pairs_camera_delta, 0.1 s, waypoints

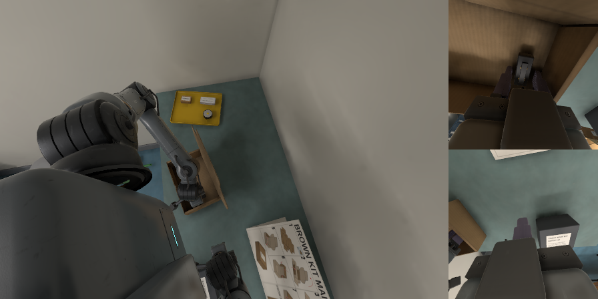R -7 396 672, 0 36 93, 31 89 -34, 0. L -128 223 843, 0 36 93, 42 85 -33, 45. Base. Head 66 69. Camera 1702, 0 -36 -93

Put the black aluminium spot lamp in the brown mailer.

R: position x=+0 y=+0 z=+0 rotation rx=+0.1 ry=-0.4 rz=+0.3 grip=+1 | L: position x=-1 y=-21 z=-57 | base forward=+0 left=+0 turn_left=+0.0 | head pan=-1.0 tilt=+0.0
